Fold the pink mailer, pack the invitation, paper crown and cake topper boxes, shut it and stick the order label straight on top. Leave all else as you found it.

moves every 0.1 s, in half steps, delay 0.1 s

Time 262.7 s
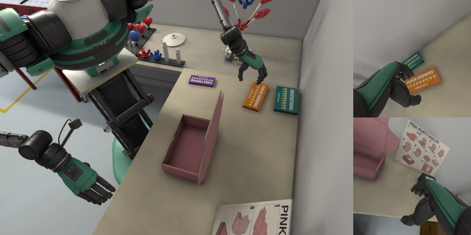C553 R423656305509599509578498438073t515503624i521591625m504591625r487591622l472593608e319583329 L561666420500600500406500534057t515490624i521417625m504417625r487416622l472415609e509582501

L500500500
hold
hold
L521506496t500501500i500499500m500499500r500499500l500499500
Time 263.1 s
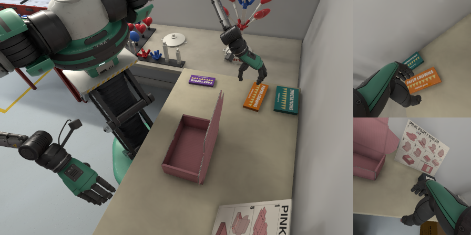C553 R423656305509599509578498438073t515503624i521591625m504591625r487591622l472593608e319583329 L561667420500600501406500534057t515490624i521417625m504417625r487416622l472415609e509582501

L542512491501500503500t500506500i500493500m500493500r500494500l500494499
L553516488t500512500i500488500m500488500r500488500l500489497e521500463
L553516488501500503500t500516500i500484500m500484500r500484500l500487495e520504465
L552518490501500503500t500517499i500484499m500483500r500484500l500488494e519506462
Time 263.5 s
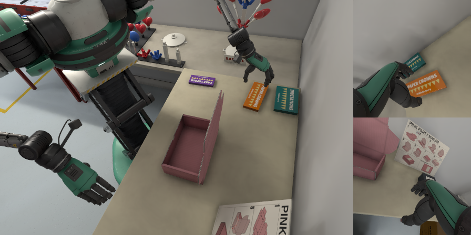C553 R423656305509599509578498438073t515503624i521591625m504591625r487591622l472593608e319583329 L570670418498600501406498534081t515501625i521405626m504406625r487405622l472404606e513582494

L553516488501500503500r500491500
L550516489r500494500l499494497
L550518489501500503500
L552516490
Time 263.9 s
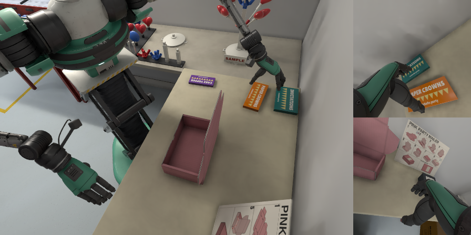C553 R423656305509599509578498438073t515503624i521591625m504591625r487591622l472593608e319582329 L580673416496600502406495534096t515512623i521394624m504394625r487394622l472397603e517583486

L553516488501500503500
L552518490
L550520489
L543526490500498500500
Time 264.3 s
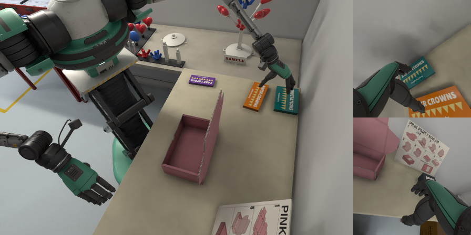C553 R423656305509599509578498438073t515503624i521591625m504591625r487591622l472593608e319582329 L590677414494600502406493534096t515512623i521394624m504394625r487393622l472396602e519585475

L534532489
L520524493
hold
hold
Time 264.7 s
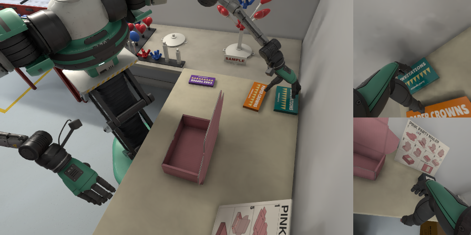C553 R423656305509599509578498438073t515503624i521591625m504591625r487591622l472593608e319582329 L595682412493600502406493534096t515512623i521394624m504394625r487393622l472396602e520589469

hold
hold
hold
hold
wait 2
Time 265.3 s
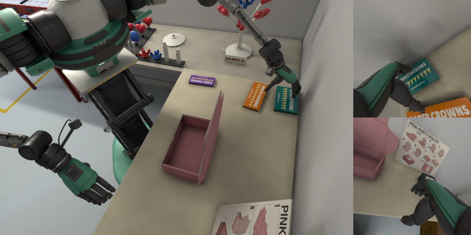C553 R423656305509599509578498438073t515503624i521591625m504591625r487591622l472593608e319582329 L595682412494600502406493534096t515512623i521394624m504394625r487393622l472396602e520589469

hold
L500502500
L502514497
L503526495
L503530495
L501524498
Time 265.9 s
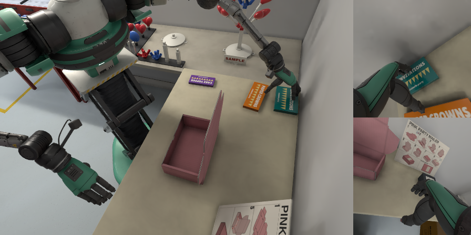C553 R423656305509599509578498438073t515503624i521591625m504591625r487591622l472593608e319582329 L596685411494600502406494534096t515512623i521394624m503395625r487393622l472396602e520591466

L495518502
L490518501m501497500
L483516502e503496504
L474514501e501488510
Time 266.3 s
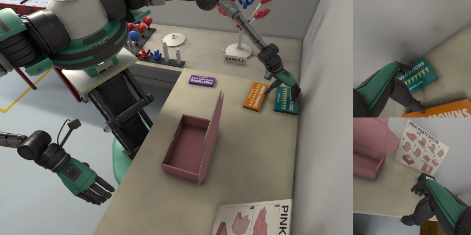C553 R423656305510599509579498438073t515503624i521591625m504591625r487591622l472593608e319583329 L595686412496600502406496533096t515512623i521394624m503392624r487393622l472396602e520591466

L469514501m501500502
L469512501m502504503
L474510501m503508503
L478508502m503511503
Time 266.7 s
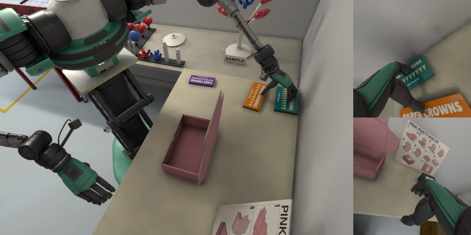C553 R423656305509599509578498438073t515503624i521591625m504591625r487591622l472593608e319583329 L591686412497600501406496533096t515512623i521394624m503384623r487393622l472396602e520589469

L486498501m503514503
L493484501m502515503
L509470496502502505500m501513503
L525460491m499503501
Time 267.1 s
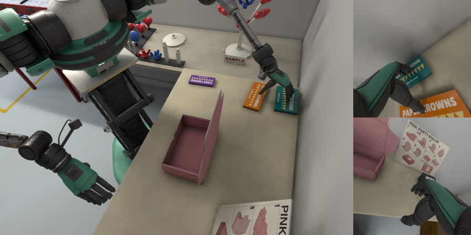C553 R423656305509599509578498438073t515503624i521591625m504591625r487591622l472593608e319583329 L590684411494600502406494534096t515512623i521394624m506399627r487393622l472396602e520588471

L521470491m499496499
Lm499494498
L500498500
hold
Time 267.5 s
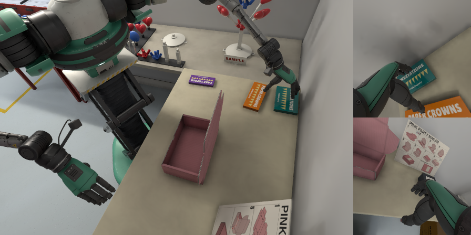C553 R423656305509599509578498438073t515503624i521591625m504591625r487591622l472593608e319583329 L593680410494600502406493534096t515512623i521394624m505395625r487393622l472396602e520587470

Lm499499500
hold
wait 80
Li499500500m500510500r500503500
Li497500500m500534493r500528499l501512505
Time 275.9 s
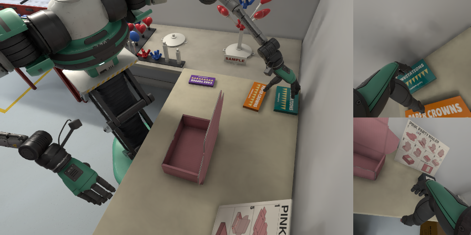C553 R423656305509599509578498438073t515503624i521591625m504591625r487591622l472593608e319583329 L593680410494600502406493534096t515512623i521394624m504396625r487394622l472396602e520587470

Li495500500m501555471r501556482l505543504
Li495500500m502549457r503558456l507562481
Li498500500m500527462r503536451l506550455
Li497498499m500508477r502512467l502522458
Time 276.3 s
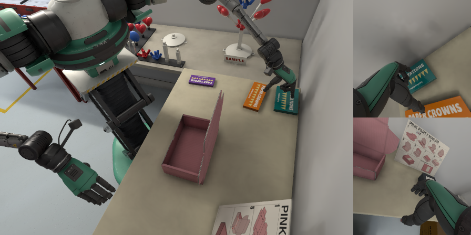C553 R423656305509599509578498438073t515503624i521591625m504591625r487591622l472593608e319583329 L593680410494600502406493534072t515512623i516395624m505455585r490459583l478459586e520587470

Lm501501491l501502475
Li499500500m501500495r500501494
L507502499t500498501i500502501r500499495l501499496
L529512502498500495500
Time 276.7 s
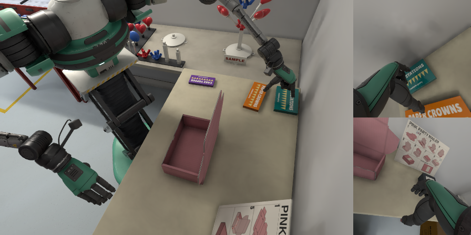C553 R423656305509599509578498438073t515503624i521591625m504591625r487591622l472593608e319583329 L593680410494600502406493534072t515512623i515395624m506456575r490461568l479461560e520587469

L545520502497500494500l500500499
L549522498498498495500
L540518490
L525516491
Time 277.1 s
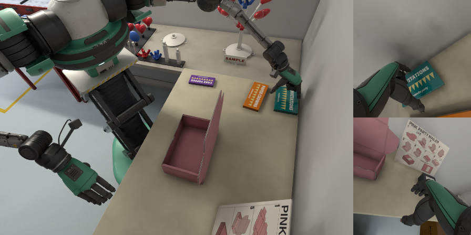C553 R423656305509599509578498438073t515503624i521591625m504591625r487591622l472593608e319583329 L602684410496600501406496534069t515510624i515396624m506456575r490460566l479461559e520593461

L514516496
L505518498
L503520499i500495499
L503518499i500494498
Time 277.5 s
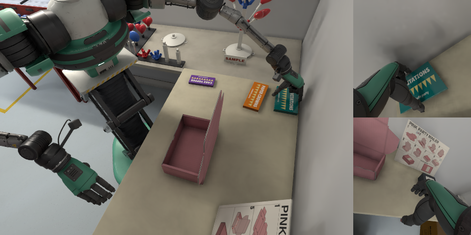C553 R423656305509599509578498438073t515503624i521591625m504591625r487591622l472593608e319583329 L603687409497600501406497534067t515510624i515400626m506456575r490460566l479461559e519598457

L500514500i500493498
L496506500
L489504503i500491497
L485502506i500492497
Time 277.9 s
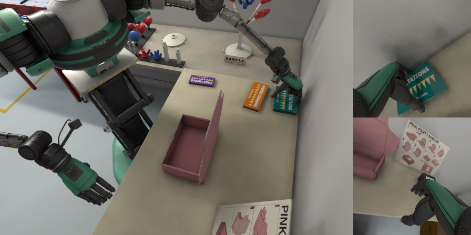C553 R423656305509599509578498438073t515503624i521591625m504591625r487591622l472593608e319583329 L602689410497600501406497534069t515510624i515397625m506456575r490460566l479461559e519598457

L482500508e506476522
L482498508
L484496505
L493488501i500499500
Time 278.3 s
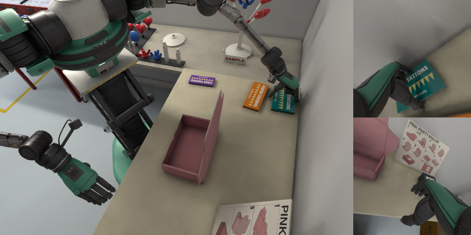C553 R423656305509599509578498438073t515503624i521591625m504591625r487591622l472593608e319583329 L599689411497600501406497534070t515510624i515394623m506456575r490460566l479461559e520594461

L500478500
L505460498i500501501
L504454500i500503501
L503468499
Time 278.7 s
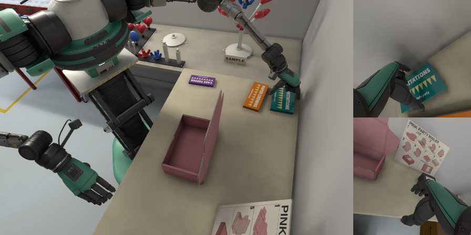C553 R423656305509599509578498438073t515503624i521591625m504591625r487591622l472593608e319583329 L600683411497600501406497533069t515510624i515395624m506456575r490460566l479461559e521590464

hold
hold
L500500500
hold
Li501498499m500501501
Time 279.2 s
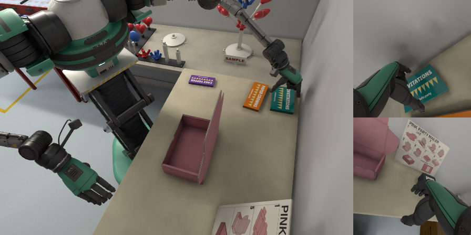C553 R423656305509599509578498438073t515503624i521591625m504591625r487591622l472593608e319583329 L600681411497600502406497534068t515510624i515398625m506456575r490460566l479461559e521590465

Lt500501500i502497499m499499515r500501505l500500502
Lt500502500i504496499m498484537r499495532l502503517
Li505495499m498451547r496466553l498485542
Li504495499m499442534r497443547l494452545
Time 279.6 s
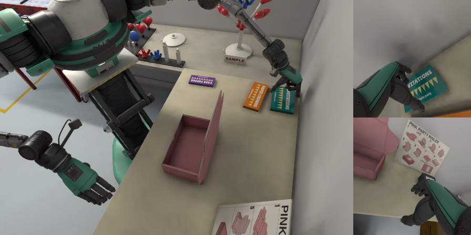C553 R423656305509599509578498438073t515503624i521591625m504591625r487591622l472593608e319583329 L600681411497600501406497534077t515511623i519398625m504441613r489455600l480463580e521590465

Lm500461514r499445523l490437525
Lt500501500m500479500r499465504l495450501
Lm500491499r501483498l500480495
Ll501491496
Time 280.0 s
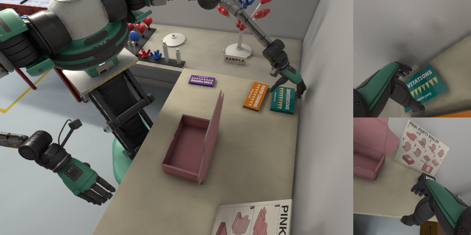C553 R423656305509599509578498438073t515503624i521591625m504591625r487591622l472593608e319583329 L600681411497600501406497534096t515513623i521396625m504396625r488397623l472400604e521590465

Lr500496499
L500502500
L498514499499500497500
L495528497497500494500
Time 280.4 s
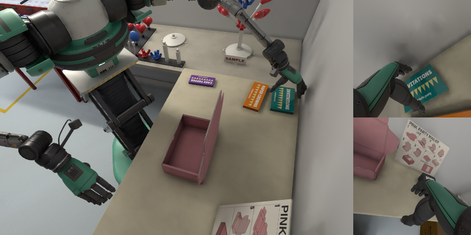C553 R423656305509599509578498438073t515503624i521591625m504591625r487591622l472593608e319583329 L600682411498600501406497534096t515512623i521396625m504394625r488393622l472397603e521590464

L495532497
L497530498
L500524500
L500524500
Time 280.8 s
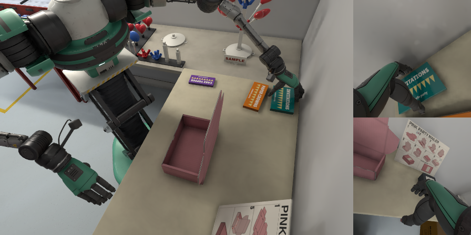C553 R423656305509599509578498438073t515503624i521591625m504591625r487591622l472593608e319583329 L599688410500600500406500534096t515512623i521396625m504394625r488393622l472397603e520594462

L502514501
L500506500
hold
hold
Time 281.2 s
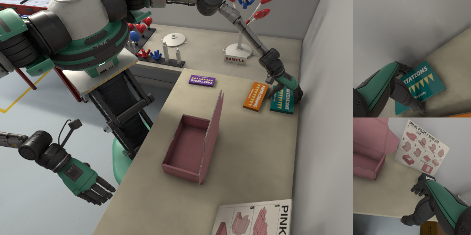C553 R423656305509599509578498438073t515503624i521591625m504591625r487591622l472593608e319583329 L599690410500600500406500534096t515512623i521395625m504393625r488393622l472397603e520595461

L500500500
Lt500495501i500505501m500505500r500505500l500504502
Li500505501
Lt500495501i500501500m500505500r500505500l500505502
Lt500497501i500497499m500505500r500504500l500505502
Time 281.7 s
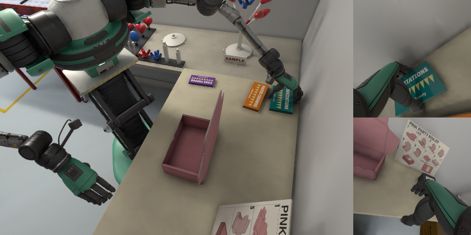C553 R423656305509599509578498438073t515503624i521591625m504591625r487591622l472593608e319583329 L599690410500600500406500534096t515511623i521400626m504398625r488398622l473404606e520595461

Lm500505500r500505500l499505502
Lm500505500r500505500l499506502
Lm500505500r500505500l499505501
Lt500493502i500499500m500501500r499500500l499491497
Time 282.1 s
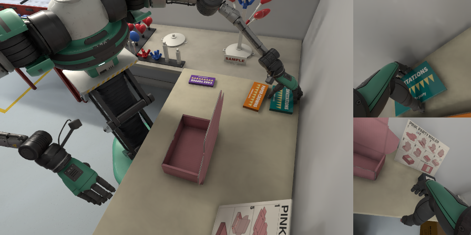C553 R423656305509599509578498438073t515503624i521591625m504591625r487591622l472593608e319583329 L599690410500600500406500534096t515511623i521398625m504402625r488403622l473415610e520595461

Lt500488503i500502501r500501500
Lt500483503i500504501m500502500
Lm500504500
Lt499487502r500503501
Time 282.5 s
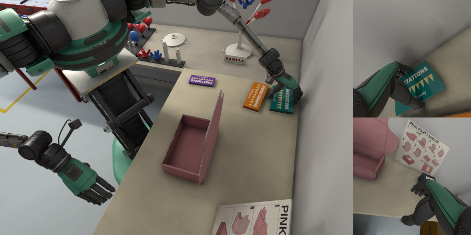C553 R423656305509599509578498438073t515503624i521591625m504591625r487591622l472593608e319583329 L599690410500600500406500534092t515507624i521399626m504401625r487402621l472404607e520595461

Lm500505500
Li500504501
Lr501502500
L500498500
L495480502
L489458503
L472448505
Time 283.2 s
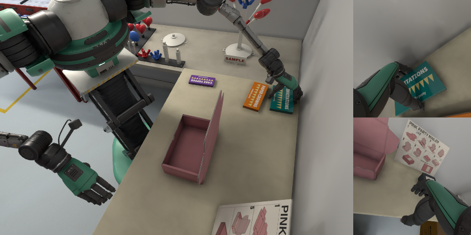C553 R423656305509599509578498438073t515503624i521591625m504591625r487591622l472593608e319583329 L599688410500600500406500534092t515508624i521399626m504402625r488402622l472404607e520592464

L452454508
L426468509
L405480511
L391486510
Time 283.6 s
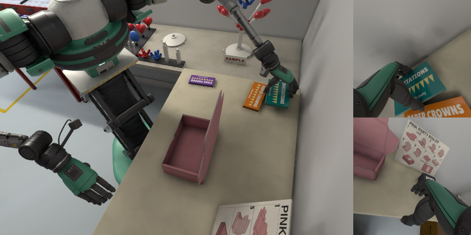C553 R423656305509599509578498438073t515503624i521591625m504591625r487591622l472593608e319583329 L588680412500600500406500533092t515508624i521399626m504402625r488402622l472404607e519586478

L388488511
L387490512
L387490512
L386492511
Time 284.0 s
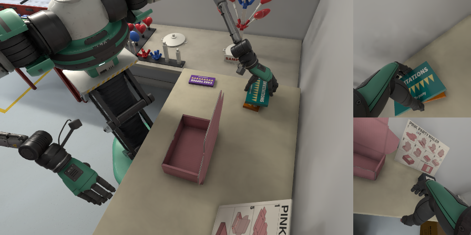C553 R423656305509599509578498438073t515503624i521591625m504591625r487591622l472593608e319583329 L566677414501600499406501533092t515508624i521399626m504402625r488402622l472404607e514585492

L386492511
L387490510
L387488505
L388488499503500502500
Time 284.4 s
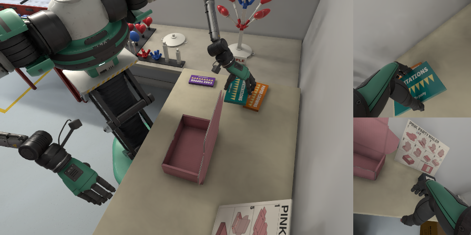C553 R423656305509599509578498438073t515503624i521591625m504591625r487591622l472593608e319583329 L543675415501600499406501533092t515508624i521399626m504402625r488402622l472404607e510585499

L388488495
L394486484
L401484472501500503500e522504462
L416480450e536502433
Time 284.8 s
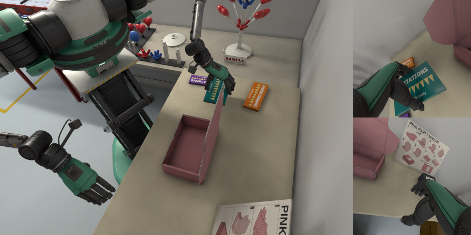C553 R423656305509599509578498438073t515503624i521591625m504591625r487591622l472593608e319583329 L522672413501600500406501533092t515508624i521399626m504402625r488402622l472404607e511586496

L431478431e543502407
L445480414
L454484403
L459488397
